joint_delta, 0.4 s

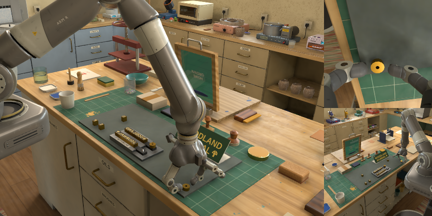R joints 33 51 -21 106 29 34 -66, 405 -406 21, 3 -2 -100, 93 -37 4, 34, tips 0 -30 158, 30 125 157, 0 27 160, -30 125 157. Torso joints 878. Base. Camera -332 -832 693, 74 53 -42, 59 -81 2

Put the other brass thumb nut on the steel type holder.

R500499500501501499500490t500505500i500500500m500495500r500500500 B500500500
